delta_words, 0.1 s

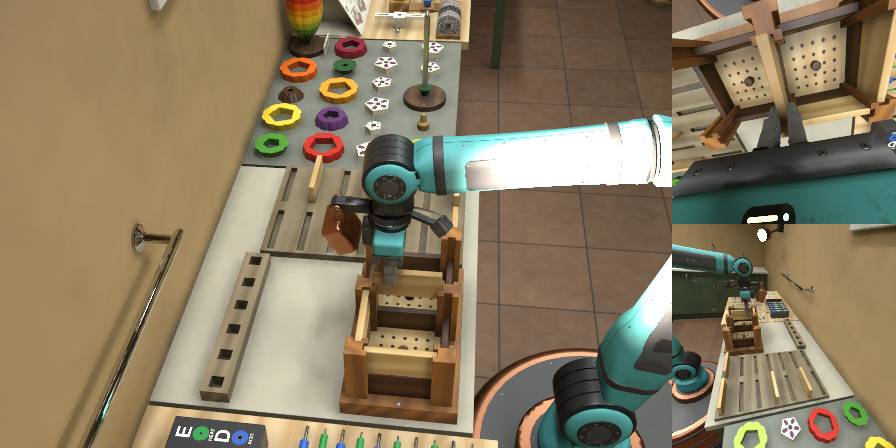R 49 956 945, 0 100 0, -15 0 -99, 11. Camera 1928, -3 66 75, 100 5 0

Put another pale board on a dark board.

R down 21 tipaway 0 close 11
